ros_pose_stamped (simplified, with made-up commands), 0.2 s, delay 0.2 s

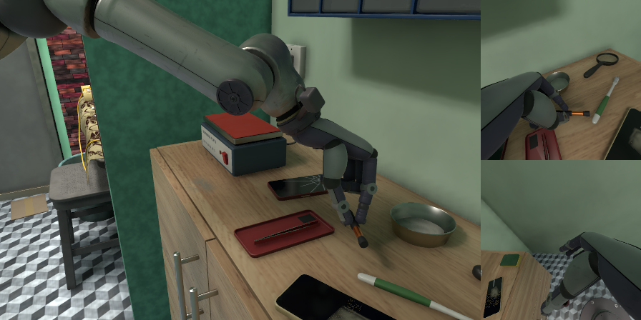R 484 -56 246, 44 46 -77, 36 -88 -31, 106, tips 16 -12 136, 28 115 137, 6 116 138, -18 116 134. L 752 331 59, 13 -34 -93, -86 -51 6, 0, tips 17 -40 137, 23 -59 139, 6 -33 87, -11 -28 78. Camera 659 -131 337, -14 91 -39, 99 14 -2
right_pose: {position: {x: 0.4837, y: -0.0557, z: 0.2462}, orientation: {x: -0.932, y: -0.134, z: -0.266, w: 0.207}}
right_gripper: {position: 0.1056}
right_thumb: {thumb_x: 0.0164, thumb_y: -0.0121, thumb_z: 0.1357}
right_index: {index_x: 0.0284, index_y: 0.1147, index_z: 0.1373}
right_middle: {middle_x: 0.0055, middle_y: 0.1158, middle_z: 0.1379}
right_ring: {ring_x: -0.0176, ring_y: 0.1158, ring_z: 0.1339}
left_pose: {position: {x: 0.7517, y: 0.3307, z: 0.0590}, orientation: {x: 0.858, y: -0.480, z: 0.142, w: 0.116}}
left_gripper: {position: 0.0000}
left_thumb: {thumb_x: 0.0167, thumb_y: -0.0397, thumb_z: 0.1371}
left_index: {index_x: 0.0230, index_y: -0.0588, index_z: 0.1386}
left_middle: {middle_x: 0.0055, middle_y: -0.0333, middle_z: 0.0873}
left_ring: {ring_x: -0.0109, ring_y: -0.0282, ring_z: 0.0776}

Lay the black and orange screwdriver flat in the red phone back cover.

right_pose: {position: {x: 0.4838, y: -0.0558, z: 0.2462}, orientation: {x: -0.932, y: -0.133, z: -0.266, w: 0.206}}
left_pose: {position: {x: 0.7228, y: 0.3393, z: 0.0605}, orientation: {x: 0.789, y: -0.599, z: 0.103, w: 0.095}}
left_thumb: {thumb_x: 0.0173, thumb_y: -0.0460, thumb_z: 0.1353}
left_index: {index_x: 0.0230, index_y: -0.0543, index_z: 0.1370}
left_middle: {middle_x: 0.0055, middle_y: -0.0331, middle_z: 0.0883}
left_ring: {ring_x: -0.0110, ring_y: -0.0282, ring_z: 0.0778}
